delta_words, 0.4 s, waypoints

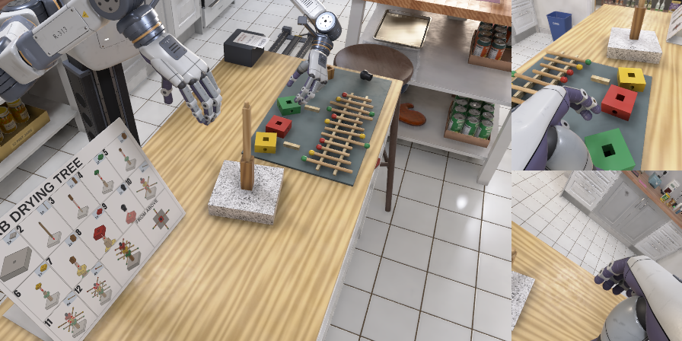R -117 501 678, -1 100 1, 91 1 -42, 80, tips 15 -1 124, 21 95 125, 4 94 125, -12 95 122, -28 94 107. L 125 808 1164, -60 79 -16, -25 0 97, 75, tips 15 -2 124, 24 -92 125, 6 -92 125, -10 -40 66, -22 -39 60. Base. Camera 882, 0 70 71, 100 -1 0

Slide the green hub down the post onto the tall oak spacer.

R right 0 open 1t501500499i500500500r500499500l500501500 L left 9 down 32 tipaway 0 close 1t500500500i500500500m500500500r500500500l500500500 B500500500
